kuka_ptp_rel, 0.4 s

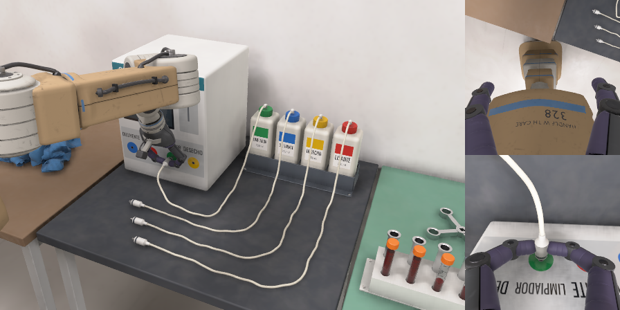R joints 83 42 -96 78 -66 -20 54, 517 -376 76, 32 -12 -94, 34 94 0, 10, tips 0 -15 130, 0 12 129. L joints 155 -18 -137 57 65 96 21, 282 -31 493, 0 0 -100, 0 -100 0, 126, tips 0 75 146, 0 -74 147. Torso joints 496. Camera -465 -602 695, 86 5 -51, 7 -100 2

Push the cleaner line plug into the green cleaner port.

R: PTP_REL {A1 0.19, A2 -1.30, A3 -0.14, A4 -3.97, A5 0.73, A6 1.41, A7 -2.46}
R: GRIP(0.0)
R: SET_thumb({thumb_x 0.0, thumb_y 2.9, thumb_z -1.5})
R: SET_index({index_x 0.0, index_y -2.2, index_z -1.9})
L: PTP_REL {A1 -0.24, A2 -0.05, A3 0.04, A4 -0.24, A5 -0.18, A6 0.16, A7 -0.14}
